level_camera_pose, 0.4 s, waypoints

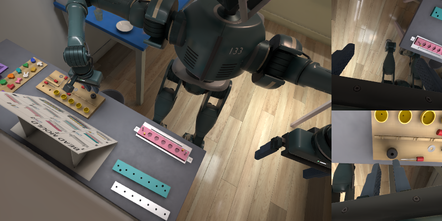R -220 682 466, 2 100 10, -98 0 22, 22. L 337 414 109, 0 100 0, -94 1 35, 110. Base. Camera 773, 11 86 49, 99 -13 0
R445671366502600510402500522022 L584604277500600500406501535110 B500500500

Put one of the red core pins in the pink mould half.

R409672388505599513407500537022
